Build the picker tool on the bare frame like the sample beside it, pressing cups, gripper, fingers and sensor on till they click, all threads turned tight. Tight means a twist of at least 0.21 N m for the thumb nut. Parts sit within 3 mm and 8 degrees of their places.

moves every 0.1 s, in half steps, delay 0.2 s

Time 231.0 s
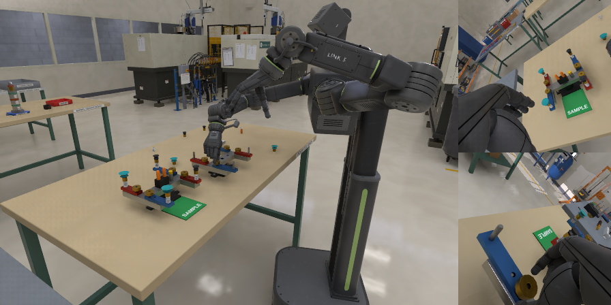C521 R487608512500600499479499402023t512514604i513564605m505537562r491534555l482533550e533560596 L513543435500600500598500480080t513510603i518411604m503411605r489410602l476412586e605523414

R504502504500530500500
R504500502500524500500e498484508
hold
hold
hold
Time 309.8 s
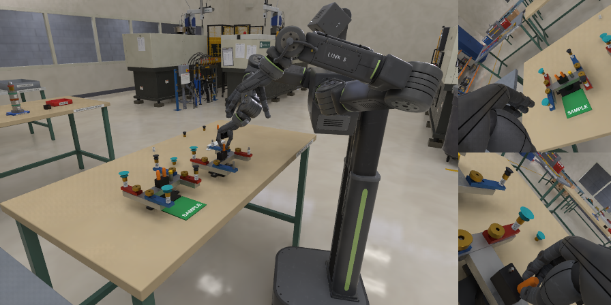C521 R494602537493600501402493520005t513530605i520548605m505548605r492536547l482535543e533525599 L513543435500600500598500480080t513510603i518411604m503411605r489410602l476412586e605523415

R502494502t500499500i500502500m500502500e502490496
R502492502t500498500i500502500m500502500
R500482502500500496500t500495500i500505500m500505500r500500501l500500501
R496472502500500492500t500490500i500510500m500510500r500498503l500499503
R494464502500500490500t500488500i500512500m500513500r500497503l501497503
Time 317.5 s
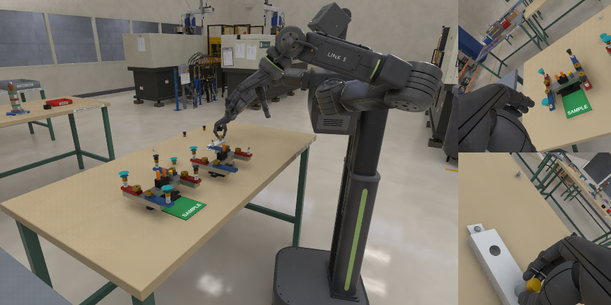C521 R487619625500600500402500520012t513525604i520549606m505550606r492534556l482533550e567540656 L513543435500600500598500480080t513510603i518411604m503411605r489410602l476412586e605523415

Rt501512496i498495497m500495497r500500497l500500498
Rt501516495i498493497m500493497l501500498
R502482498l501500498
R504454496i499492498m499493497r500500498l501500498
R505430476500502500500i499492497m499492496r500500498
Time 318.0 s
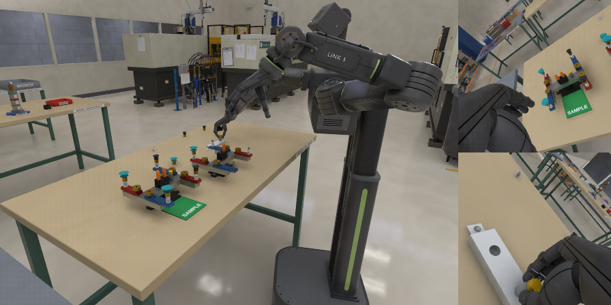C521 R487619625500600500402500520009t513526604i520547605m506549605r492534553l482533548e567540656 L513543435500600500598500480080t513510603i518411604m503411605r489410602l476412586e605523415

R510424442500506502500r500500498l500500498
R515432409500508502500e473470481
R516446387500510502500r500500498l500500498e455472467
R518458377500510500500e441474454
R518464373500512502500e434478446
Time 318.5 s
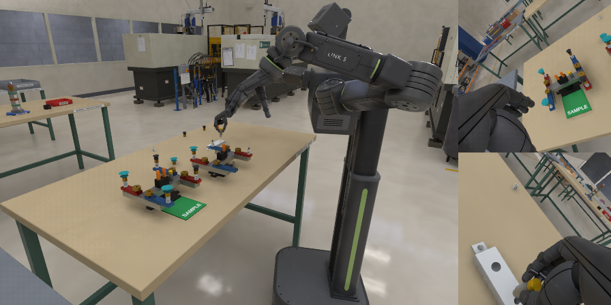C521 R488609620499600500402499522008t513527604i520546605m505549605r492534551l482533546e567535655 L513543435500600500598500480080t513510603i518411604m503411605r489410602l476412586e605523415

R520466371500512502500r500501498l500501499e430480436
R520468371500512502500e428480428
R520468371500512502500e425458408
R520468371500510502500e429434390
R520468373502510502500e436414370
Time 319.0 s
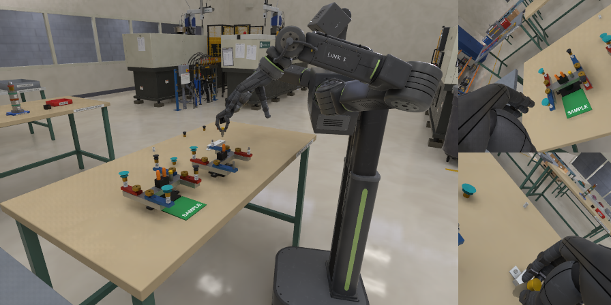C521 R491600594498600501405498530008t513527604i520546605m505549605r492535548l482534544e554530644 L513543435500600500598500480080t513510603i518411604m503411605r489410602l476412586e605523414

R520468375502512502500t502514495r499501499l500501499e448412358
R520468375500512502500e460428357
R520468375500512502500e471440357
R518488383500512502500e478460363
R517520397500510500500e476496377
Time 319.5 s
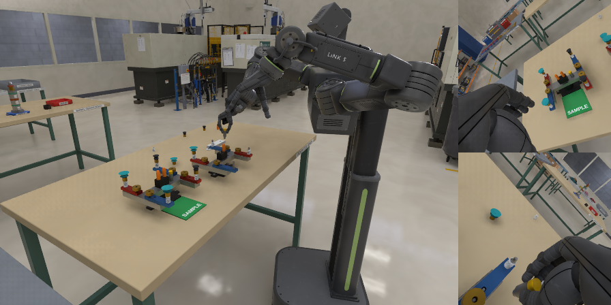C521 R494593564497600502408496538008t513527604i520546605m505549605r491536547l482535543e541515618 L513543435500600500598500480080t513510603i518411604m503411605r489410602l476412586e605523415

R514550424e471540417
R509564458e471566461
R503554484e476566491
R502534498498500502500
hold
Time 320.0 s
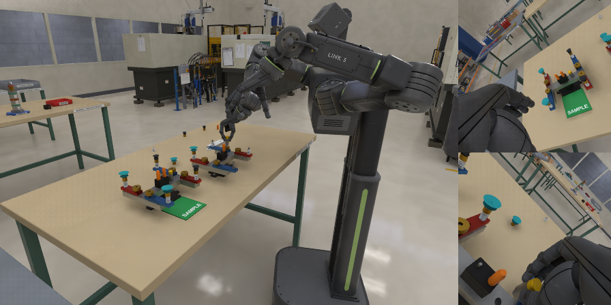C521 R497596545496600503410496544008t513527604i520546605m505548605r491536547l482535543e535515596 L513543435500600500598500480080t513510603i518411604m503411605r489410602l476412586e605523414

hold
hold
hold
hold
R502502502500500496500
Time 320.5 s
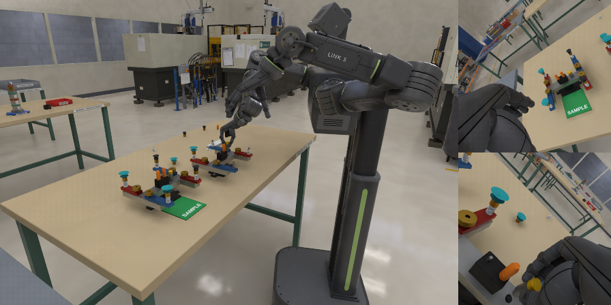C521 R497602544496600502410495544008t513527604i520546605m505548605r491536547l482535543e533520597 L513543435500600500598500480080t513510603i518411604m503411605r489410602l476412586e605523415

R504508502500500492500
R504512500500500490500
R504512500500500490500
R502512500
R502512500500500496500
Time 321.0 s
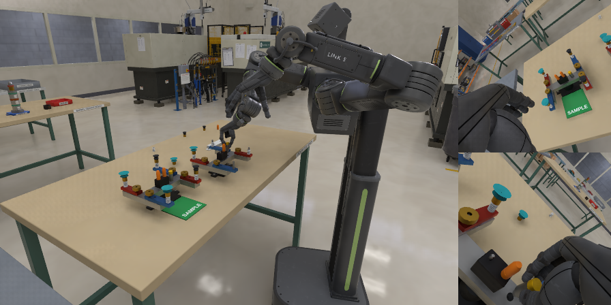C521 R497603544499600502410498544008t513527604i520546605m505548605r491536547l482535543e533521597 L513543435500600500598500480080t513510603i518411604m503411605r489410602l476412586e605523415

R502514502
R502514502
R502514502e496520500
R502512502e496520502
Re496518502
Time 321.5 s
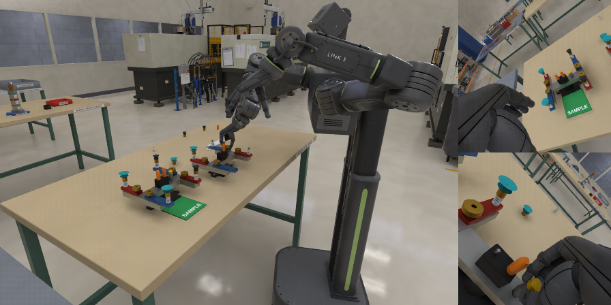C521 R497606543503600502410502544008t513527604i520546605m505548605r491536547l482535543e533524596 L513543435500600500598500480080t513510603i518411604m503411605r489410602l476412586e605523415

R502502502
hold
hold
Rt502512497i498494498
R502496502t501506499i499497499m500497499
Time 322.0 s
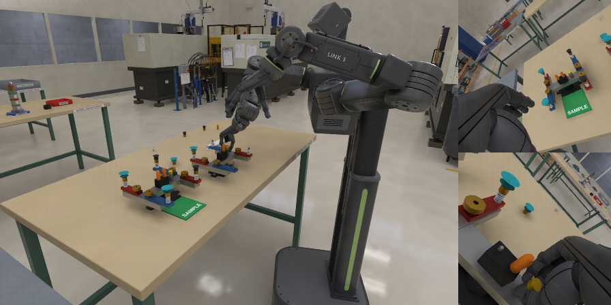C521 R497608543503600502410502544008t513527604i520546605m505548605r491536547l482535543e532526597 L513543435500600500598500480080t513510603i518411604m503411605r489410602l476412586e605523415

Rt499500500i501500500m500501500
R502494502t500499500i500501500
Rt500499500i500502500m500502500
R502492502t500498500i500502500m500502500
R504482502498500502500t500496500i500504500m500504500e506474494
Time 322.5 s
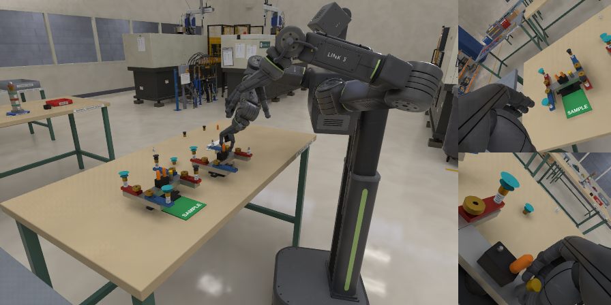C521 R497608543503600502410502544011t513525604i521547606m505550606r491536547l482535543e532526597 L513543435500600500598500480080t513510603i518411604m503411605r489410602l476412586e605523415

R504472504498500504500t500491500i500512500m500510500r500500503l500499503e510458492
R504466506496500504500t500489500i499515500m500513500r500499503e514448492
R498466506t500493500r500498506l501498505e512458496
R488476512498500502500t500497500r500500503l500500503e508474502
R479488517r500500503l500500502
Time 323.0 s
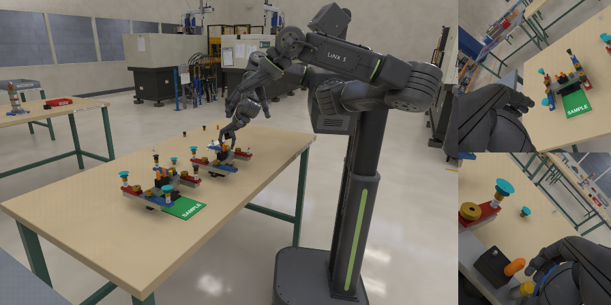C521 R497604544501600501410500544030t513517605i520559606m505560606r491535549l482534545e533521597 L513543435500600500598500480080t513510603i518411604m503411605r489410602l476412586e605523415

R473498521l500500501
R473502519r500500502l500500501
R480502515
Rr500500501l501500501
hold
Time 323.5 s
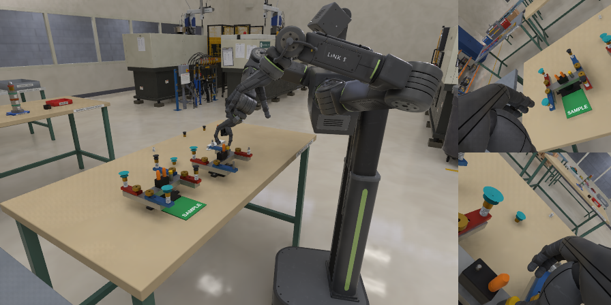C521 R493601547500600500410500544039t513514605i520565606m505565605r491534554l482533548e534518598 L513543435500600500598500480080t513510603i518411604m503411605r489410602l476412586e605523415

R502500502r500499501
Rl500500501
hold
R502502502
R504508502
R504512502
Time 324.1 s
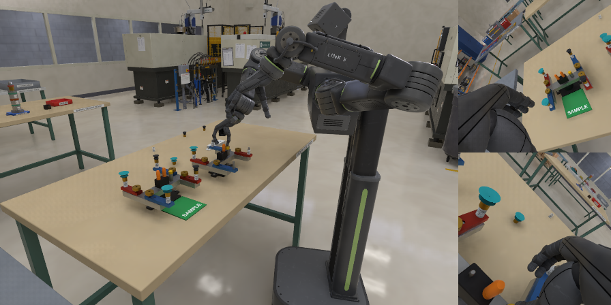C521 R491602547500600500410500544039t513513605i520565606m505565605r491534556l482533550e534518599 L513543435500600500598500480080t513510603i518411604m503411605r489410602l476412586e605523415

R504516502
R502518502
R502522502
R502526502
R502526502
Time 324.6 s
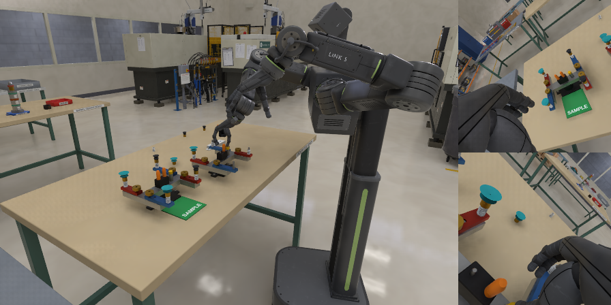C521 R492603547500600500410500544038t513514604i520565606m505565605r491534556l482533550e534519599 L514543435500600500598500480080t513510603i518411604m503411605r489410602l476412586e605523415

R500528502
hold
hold
R500526504t500498502
hold
Rt501498502
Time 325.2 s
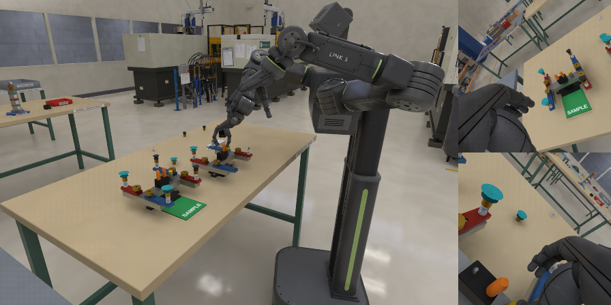C521 R492603547501600498410502544037t512515603i520565606m505565605r491534556l482533550e534520599 L514543435500600500598500480080t513510603i518411604m503411605r489410602l476412586e605523414

Rt501497502
hold
R498500502500500500500t501496502i500501500m500501500
R500492502502500502500t501495502
R500478502504500504500t501494501
R506446500t501495500
R508416500t500500499
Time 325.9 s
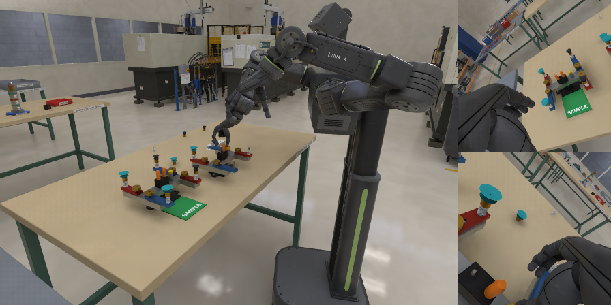C521 R491603547502600498410503544040t513513606i520565606m505566606r491534556l482533550e534520600 L513543435500600500598500480080t513510603i518411604m503411605r489410602l476412586e605523414

R508426502t500502499e516456505
hold
hold
hold
hold
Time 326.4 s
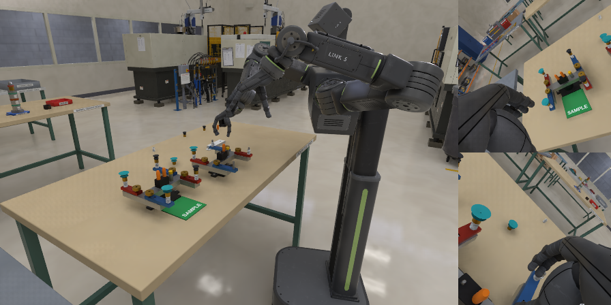C521 R492591547500600500410500544041t513512605i520565606m505566606r491534556l482533550e537513601 L514543435500600500598500480080t513510603i518411604m503411605r489410602l476412586e605523415

hold
B502500504
R504498502 B507500515
B514500530
B521500546
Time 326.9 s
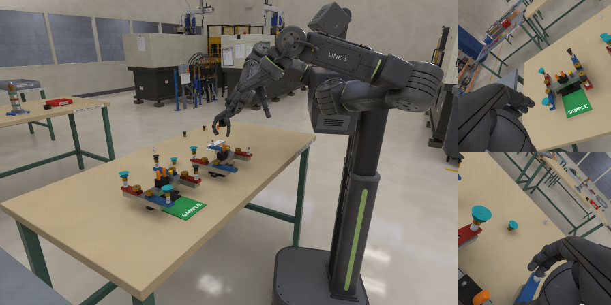C521 R491591546500600500410500543041t513512605i520565606m505566606r491534556l482533550e536512601 L514543434500600500598500481080t513510603i518411604m503411605r489410602l476412586e605523415

B526500558
B530500567
B533501572
B533501572
B531501568
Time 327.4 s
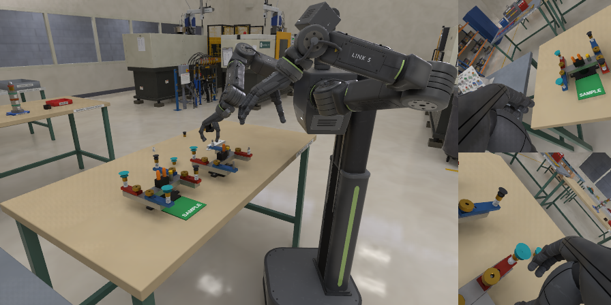C521 R480591527500600500404500528041t513512605i520565606m505566606r491534556l482533550e515512588 L521543421500600500600500498080t513510603i518411604m503411605r489410602l476412586e615523416

B527501560
B522500549
B515500534
B508500518
hold
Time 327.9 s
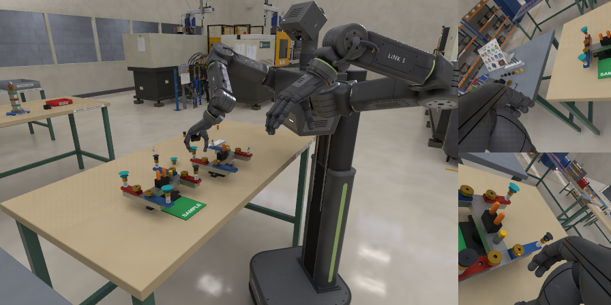C521 R470591496500600500400500503041t513512605i520565606m505566606r491534556l482533550e491512565 L536543403500600500597500522080t513510603i518411604m503411605r489410602l476412586e627523422

hold
hold
hold
hold
hold
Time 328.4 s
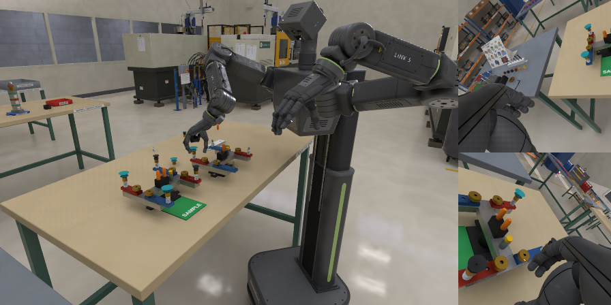C521 R470591494500600500400500501041t513512605i520565606m505566606r491534556l482533550e488512562 L538543402500600500597500524080t513510603i518411604m503411605r489410602l476412586e629523423

hold
hold
R493482518
R479470537
R458476565500498500500
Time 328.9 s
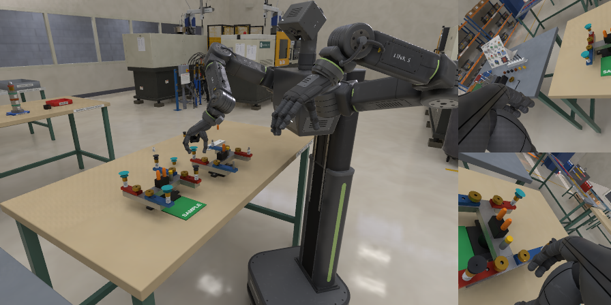C521 R470591494500600500400500501041t513512605i520565606m505566606r491534556l482533550e488512562 L537543402500600500597500524080t513510603i518411604m503411605r489410602l476412586e629523422

R441498590e487494586
R431518608500498500500e487502596
R428528614500498500500
R428530614500498500500
R428532614500498500500
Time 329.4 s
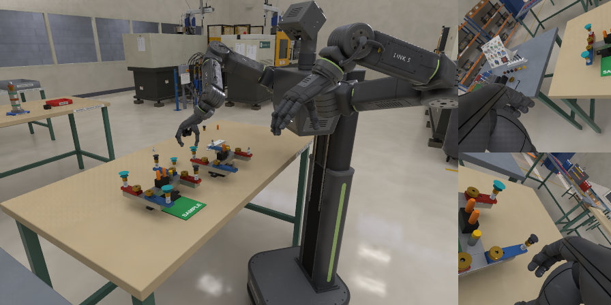C521 R459589510500600500400500500041t513512605i520565606m505566606r491534556l482533550e486510576 L537543402500600500597500524080t513510603i518411604m503411605r489410602l476412586e629523422

R428532614e495546604
R428532614500498502500e499558608
R426534614e505564606
R426534614500498502500e513562600
R426534614500498500500e517560586
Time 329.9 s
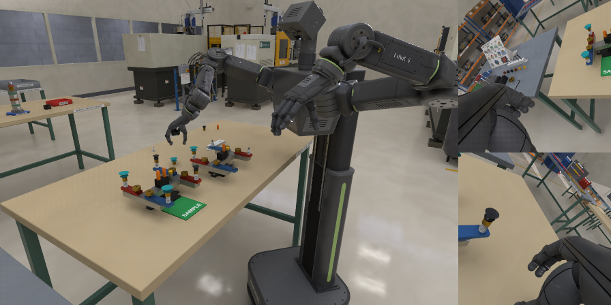C521 R444596533500600500400500499041t513512605i520565606m505566606r491534556l482533550e485517598 L537543402500600500597500524080t513510603i518411604m503411605r489410602l476412586e629523422

R426532614
R426532614500498502500
R428532614500498502500e522544557
R428532614500498502500e519542547
R428532614500498502500
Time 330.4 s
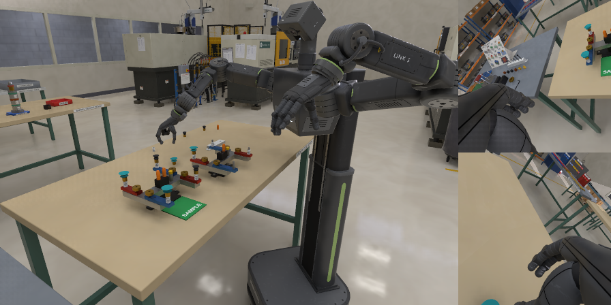C521 R428603557501600500400501497041t513512605i520565606m505566606r491534556l482533550e488529616 L537543402500600500597500524080t513510603i518411604m503411605r489410602l476412586e629523422

R426532614500498502500
R426532614500498502500
R425532612
R427530608500498502500
R439526594e490528488
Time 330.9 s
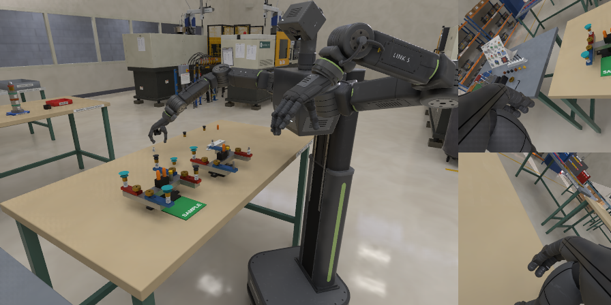C521 R414610578501600500400501495041t513512605i520565606m505566606r491534556l482533550e491537624 L537543402500600500597500524080t513510603i518411604m503411605r489410602l476412586e629523422

R452518574e490524484
R471510545e492514486
hold
hold
hold
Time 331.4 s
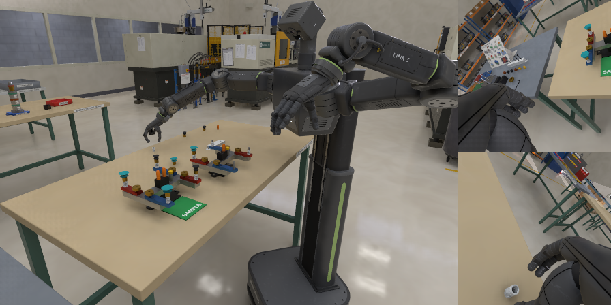C521 R401615597500600500400500494041t513512605i520565606m505566606r491534556l482533550e490542622 L537543402500600500597500524080t513510603i518411604m503411605r489410602l476412586e629523422

hold
hold
hold
hold
R502498498
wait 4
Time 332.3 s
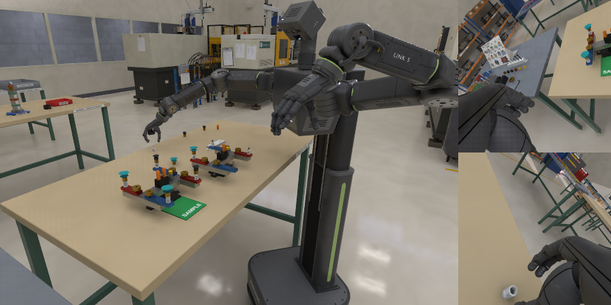C521 R401615597500600500400500494041t513512605i520565606m505566606r491534556l482533550e490542622 L537543402500600500597500524080t513510603i518411604m503411605r489410602l476412586e629522423

R502516498t499505500i500495500m500494500
R502532496
R502544496t500506500i500494500m500494500
R500546498t500506500i500494500m500494500
R502538498t500506500i500494500m500494500
R502528502t500506500i500494500m500494500
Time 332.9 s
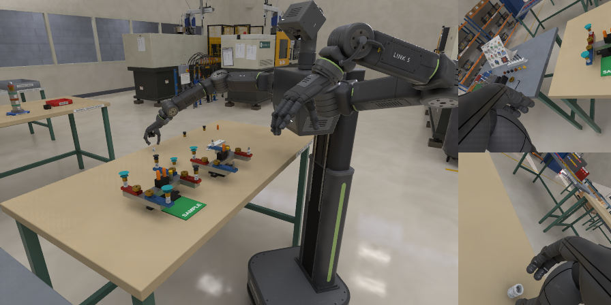C521 R401619596500600500400500494031t513517605i520560606m505560606r491534556l482533550e489545620 L537543402500600500597500524080t513510603i518411604m503411605r489410602l476412586e629522423

R502516500t500506500i500494500m500494500
Rt500506500i500494500m500494500
R502502500t500507500i500494500m500494500
Rt500507499i500494499m500494499
Rt500504499i500498499m500498499
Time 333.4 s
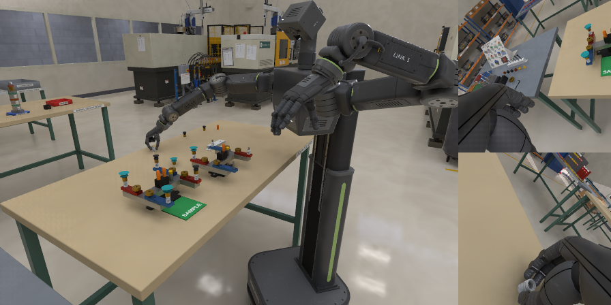C521 R401625596500600500400500494012t513526605i520551606m505551606r491534556l482533550e488548618 L537543402500600500597500524080t513510603i518411604m503411605r489410602l476412586e629522423

Rt501509497i499497499m500497498r500500499l500500499
Rt501514495i499495498m499495497r500500497l500500498
Rt501516494i498493497m499493496l501500498
Rt501514495i498492497l501501498
Rr500500498l501501498
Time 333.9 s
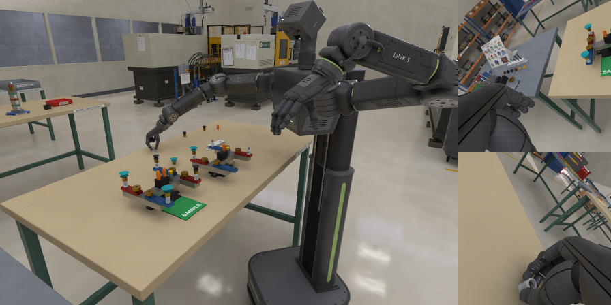C521 R401625596500600500400500494007t513529605i520549606m505549606r491534554l482533549e488548618 L537543402500600500597500524080t513510603i518411604m503411605r489410602l476412586e629522423

R502482500r500500498
R504452500
R520428485500498500500r500500498l500500498e511450528
R545418463500494500500
R570426440500492500500
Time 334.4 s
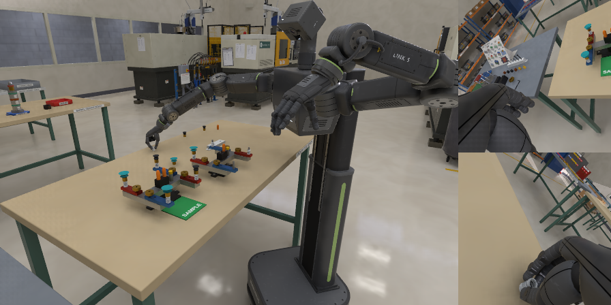C521 R401623596500600500400500494006t513530605i520548605m505549605r492534551l482534546e489547619 L537543402500600500597500524080t513510603i518411604m503411605r489410602l476412586e629522423

R588442425500492500500r500501498l500500498
R597456415498492500500
R601464411498490500500
R603468411498490500500e517482519
R603470411500490500500t500513495r500501499l500501499e508482508
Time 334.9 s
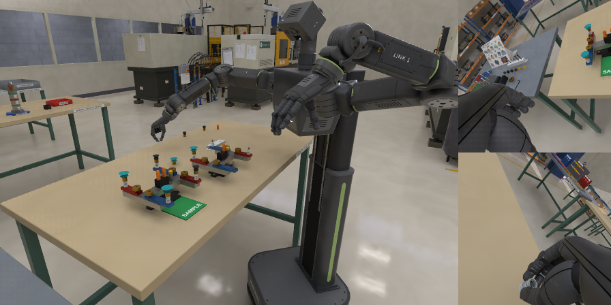C521 R412610586499600500400499491006t513530605i520548605m505549605r492534549l482534544e494536628 L537543402500600500597500524080t513510603i518411604m503411605r489410602l476412586e629523422

R603472411500490500500e502482500
R603470409498490500500e498482494
R603470411498490500500
R603470411498490500500
R603472411500490500500
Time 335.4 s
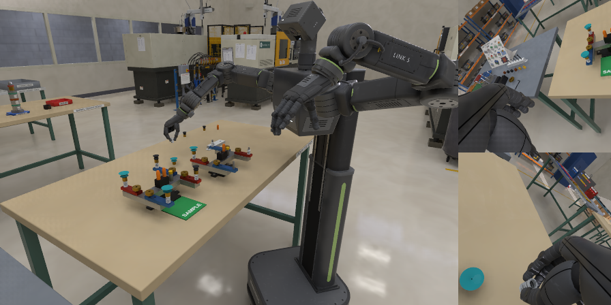C521 R435603565498600500401498483006t512530604i520548605m505549605r492535547l482535543e496533630 L537543402500600500597500524080t513510603i518411604m503411605r489410602l476412586e629523422

R601472409500488500500
R603472411500488500500e470478449
R601472411500490500500e466474437
R601472413500490500500e464476427
R601470411498490500500e465462413
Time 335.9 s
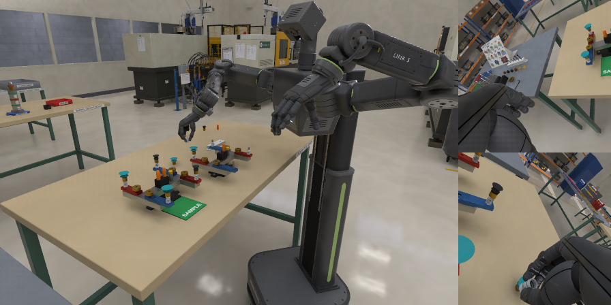C521 R453597548497600499403497477006t512530604i520548605m505549605r492535547l482535543e492530624 L537543402500600500597500524080t513510603i518411604m503411605r489410602l476412586e629523422

R603470411498490500500e473434391
R601470413498490500500e486408372
R601472413500490500500e502394358
R599472415500490500500e521390351
R601472415500490500500e531404353
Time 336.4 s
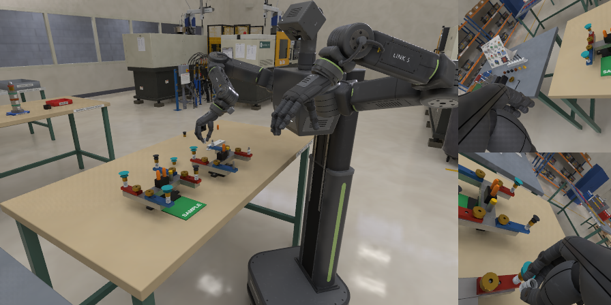C521 R474591529496600498405496470006t512530604i520548605m505549605r492535547l482535543e486519604 L537543402500600500597500524080t513510603i518411604m503411605r489410602l476412586e629523422

R599472415500490500500e534432365
R596490419500490500500e536456369
R584522429500492500500e534482371
R562550448e522510387
R535564471498496500500e500540422
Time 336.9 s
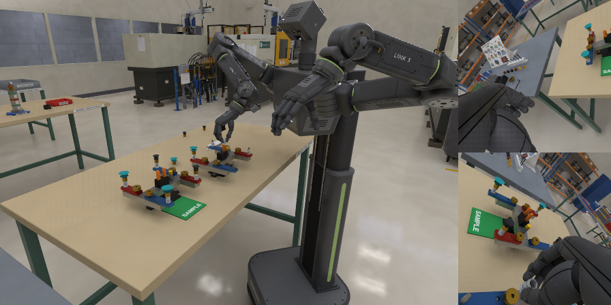C521 R497585508496600498407495463006t512530604i520548605m505549605r492535547l482535543e491501574 L537543402500600500597500524080t513510603i518411604m503411605r489410602l476412586e629522422

R516556490e485548458
R504534502e486536484
Re492518494
hold
hold
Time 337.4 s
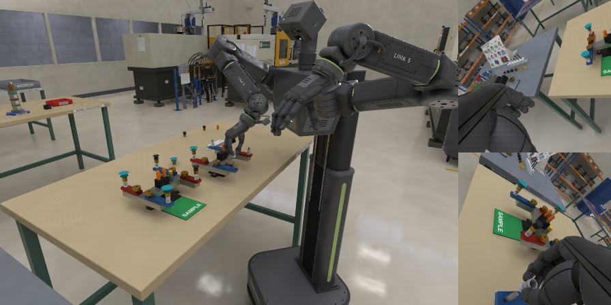C521 R505595501496600498408495460006t512530604i520548605m505549605r492535547l482535543e492506558 L537543402500600500597500524080t513510603i518411604m503411605r489410602l476412586e629523422

hold
hold
hold
R500500504
R500500506
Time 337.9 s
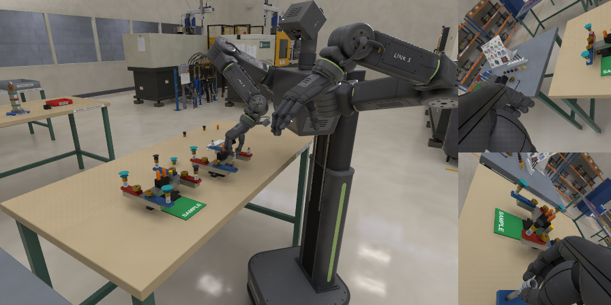C521 R505596501496600498408495460006t512530604i520548605m505549605r492535547l482535543e491507558 L537543402500600500597500524080t513510603i518411604m503411605r489410602l476412586e629522422

hold
R500498504
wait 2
R500502502
R500506502500500498500
R500510502498500496500
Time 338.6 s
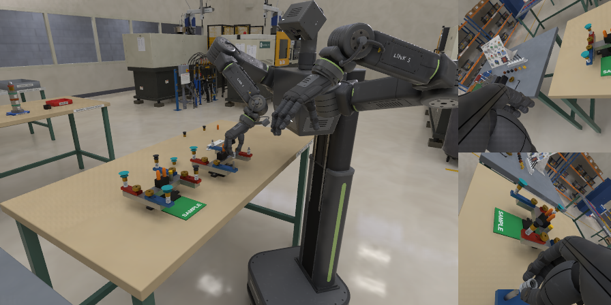C521 R504596501496600498408495460006t512530604i520548605m505549605r492535547l482535543e491507559 L537543402500600500597500524080t513510603i518411604m503411605r489410602l476412586e629522422

R500512502
R500514502
R500514502498500498500
R502514502
R502514504
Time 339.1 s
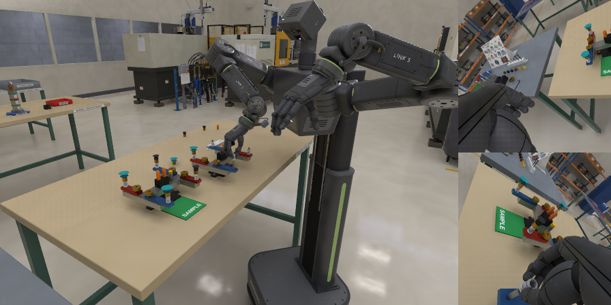C521 R504599501497600497408496460006t512530604i520548605m505549605r492535547l482535543e490509559 L537543402500600500597500524080t513510603i518411604m503411605r489410602l476412586e629522422

R502514504
R502514504
R502514502
R502514502
R502514502e494518496
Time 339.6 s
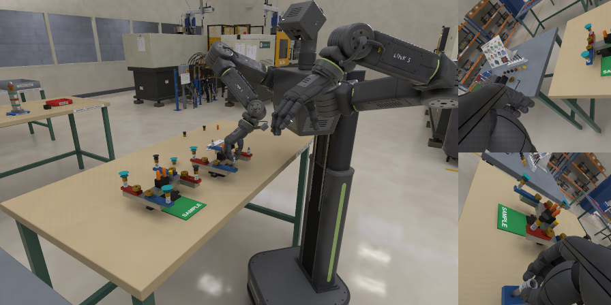C521 R504602501498600496408497460006t512530604i520548605m505549605r492535547l482535543e489512558 L537543402500600500597500524080t513510603i518411604m503411605r489410602l476412586e629522422

R500514502e494520498
R500514502e492520500
R500514502e492520500
R502512502e492520498
R502512504e494520498
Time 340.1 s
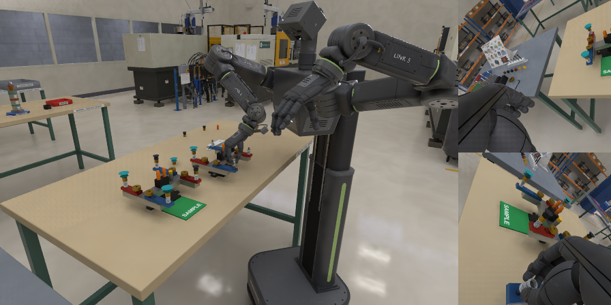C521 R504605501498600496408497460006t512530604i520548605m505549605r492535547l482535543e488515558 L537543402500600500597500524080t513510603i518411604m503411605r489410602l476412586e629523422

R502514504e494520498
Re496516498
R500506502
hold
hold
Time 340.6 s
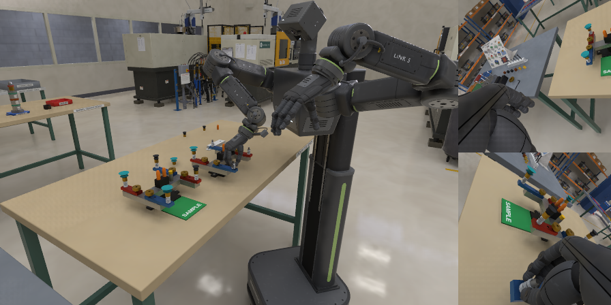C521 R504608501498600496408497460006t512530604i520548605m505549605r492535547l482535543e487519558 L537543402500600500597500524080t513510603i518411604m503411605r489410602l476412586e629523422

R502498502t501512496m500494497r500501500
Rt500505499i499497499m500497499
R502496502t500499500i500501500m500501500r500499500
Rt500499500r500499500
R502494502t500499500i500502500m500502500
